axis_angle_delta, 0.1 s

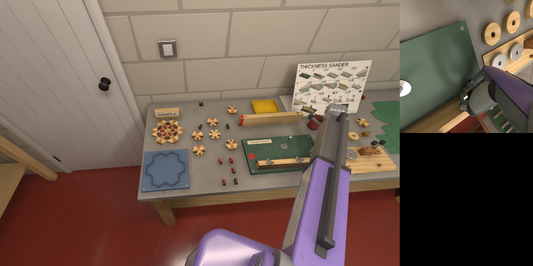R 640 -169 46, -74 33 -58, 28 -63 -72, 2, tips 15 32 122, 16 64 122, 6 36 86, -8 31 78, -18 32 70. Base. Camera 27 195 831, 57 20 -80, 33 -94 0

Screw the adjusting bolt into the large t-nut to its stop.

position: -0.1 0.0 -0.1; rotation: -0.92 -0.39 0.00 6.8; gripper: 0.0; thumb: 0.0 1.1 -0.4; index: 0.1 -1.0 -0.2; middle: 0.0 -0.2 -0.4; ring: 0.0 0.0 -0.3; little: 0.2 -0.1 -0.3
base: 0.0 0.0 0.0
